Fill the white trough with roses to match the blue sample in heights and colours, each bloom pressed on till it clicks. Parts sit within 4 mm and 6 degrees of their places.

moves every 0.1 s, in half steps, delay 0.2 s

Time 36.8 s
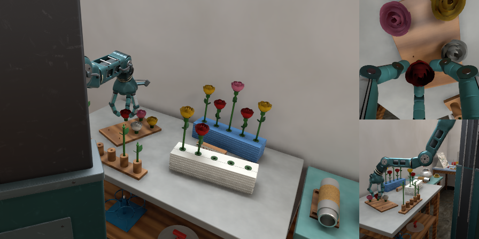C527 R457622496500600500492500400038t500474652i524514652m476514652e435560416

R535454399500512500500
R535456399500512500500
R536456400499512498500
R536456400497512499500
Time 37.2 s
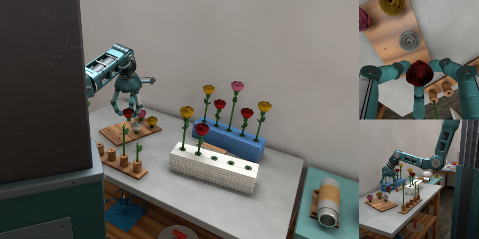C527 R464612476500600501483501401036t500475652i523513652m477514652e431565399

R535456399498512501500
R535456399498512501500
R533458400498512501500
R532460398498512501500
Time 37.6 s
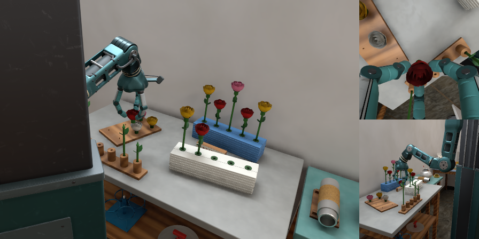C527 R471602454500600502475501403035t500476652i523513652m477513652e427566388

R528468399497510499500
R524478404497508499500
R518498430497506499500
R508518458
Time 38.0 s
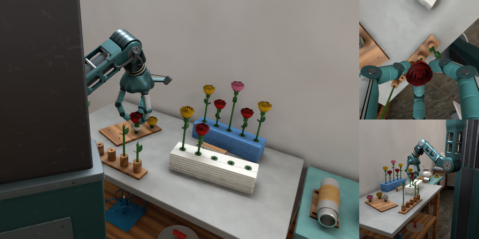C527 R476595433500600501468501405035t500476652i523513652m477513652e421566383

R504520481
R501512494497500499500
hold
R501502502
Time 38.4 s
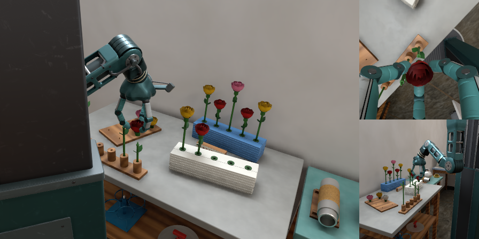C527 R477598428500600500466500406036t500476652i523513652m477513652e418566382

hold
hold
R499512503t500513495i483491493m517491493
R499524503t500521490i473485485m527485485
R499526503t500526487i468482480m532482480
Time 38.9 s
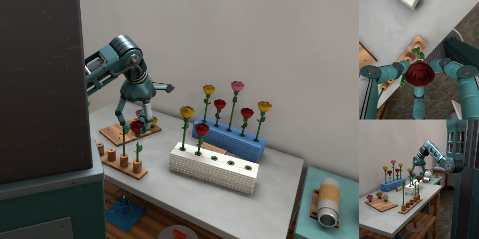C527 R478599428500600500466500406037t500474652i524514652m476514652e418566382

R500520500t500527486i468482479m532482479
R500514500m532482479
R500514500i468482480
R500514500
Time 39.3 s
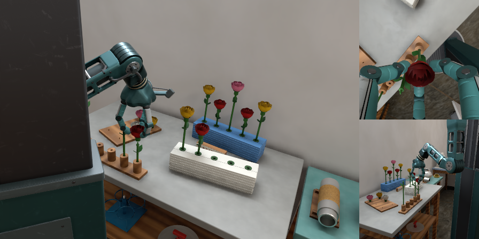C527 R478604428500600500466500406036t500475652i523513651m477513651e417566381

R500516500
R500520500
R500520500
R497526499m531483481
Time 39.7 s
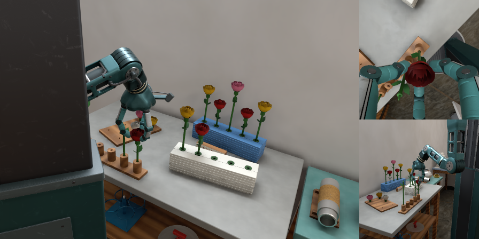C527 R478607428500600500466500406036t500475652i523513651m477513651e416566381

R497530499
R496532498
R496534498
hold
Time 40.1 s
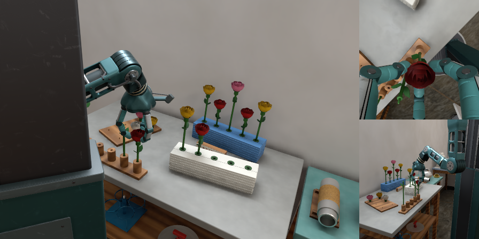C527 R478607429501600501466501406035t500475651i523513651m477513650e416566381

hold
R495506496t500524488i472484484m528484485
R495480496t500520491i476486488m524486489
R498444501t500517493i479488490m521488491
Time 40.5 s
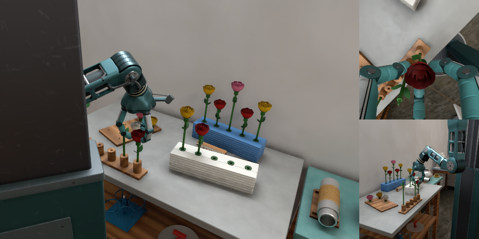C527 R478608429501600501466501406035t500475651i523513650m477513650e416566381

R506412501t500515494i481489492m519489492
R529422497t500514494i483490492m518490492
R559448494500498500500t500513495i484491493m516491493
R589470492500496500500t500512495i485491493
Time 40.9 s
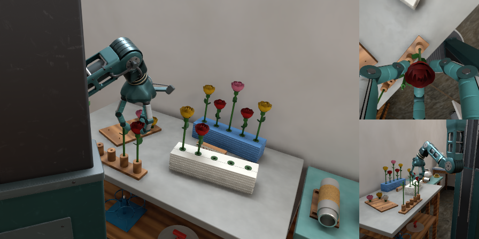C527 R478595429500600500466500406037t500475652i524514651m476514651e422566384

R608478492498494501500t500512496i485492494m515491494
R617482490499492498500i486492494m514492494
R615484487499492498500t500511496
R615484487499492498500
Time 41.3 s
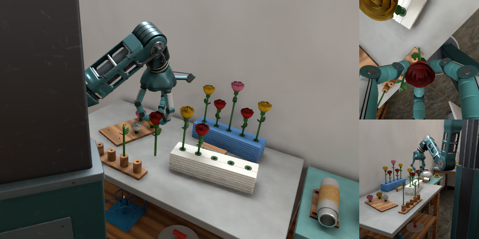C527 R498589427500600499470499405037t500474652i524514652m476514651e442564391

R614484490499494498500
R616486496499494498500i487493495
R616492503499492498500
R614496512500492500500m513492495
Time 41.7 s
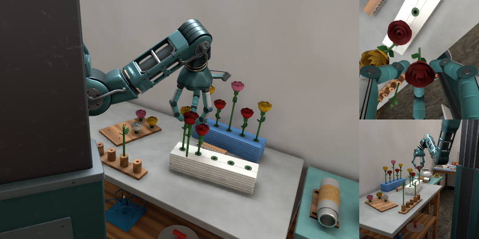C527 R522585424500600499475499403037t500474652i524514652m476514651e463556394

R606500513
R577510510502496499500
R546522507
R519520504
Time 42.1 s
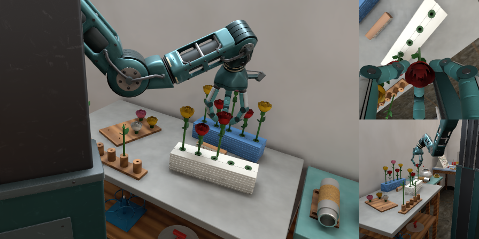C527 R546585426499600499479499402038t500474652i524514652m476514652e481544397

R506510501
R500504500502500499500
hold
hold
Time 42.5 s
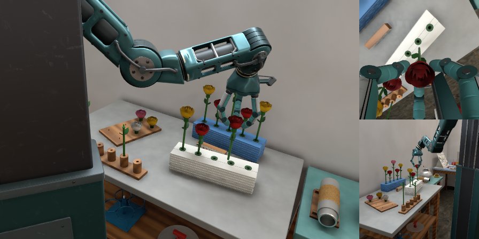C527 R550588427500600499480499402038t500474652i524514652m476514652e483542397

hold
R506502505
R513504508
R516506509
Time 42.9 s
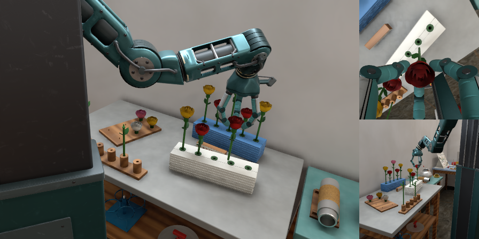C527 R550588427500600500480500402038t500474652i524514652m476514652e483542397

R514510507
R508512504
R503512501
R500514500
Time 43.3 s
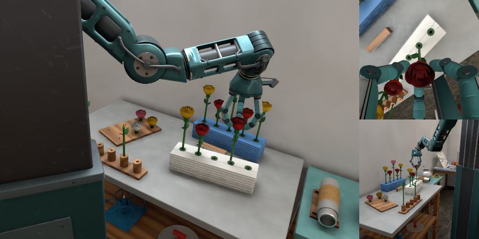C527 R553590428500600500480500402038t500474652i524514652m476514652e485539398

R500516500
R500524500
R500532500
R497540499
